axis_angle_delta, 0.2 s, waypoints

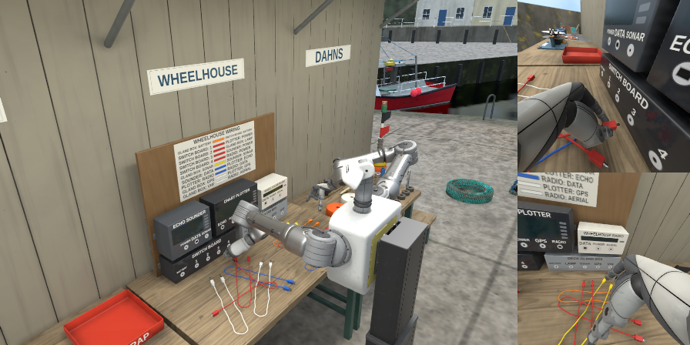R 492 -351 253, 18 38 -91, 90 -43 0, 71, tips 9 -10 133, 17 108 136, 7 47 81, -11 44 71. L 735 75 50, 64 0 -77, -1 -100 0, 2, tips 16 -36 134, 18 -60 135, 7 -49 67, -11 -47 60. Base. Camera -456 1143 1168, 62 -69 -38, -75 -66 -3

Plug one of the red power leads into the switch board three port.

right position: 0.0 0.0 0.0; gripper: 7.2; thumb: 0.0 0.0 0.0; index: 0.0 0.5 -0.2; middle: 0.0 0.0 0.0; ring: 0.0 0.0 0.0
left position: 0.8 0.1 -0.3; rotation: -0.16 -0.77 -0.62 0.5; gripper: 0.0; thumb: 0.2 -3.9 -2.0; index: 0.8 3.7 -2.3; middle: 0.0 0.0 -0.1; ring: 0.0 0.0 0.0
base: 0.0 0.0 0.0
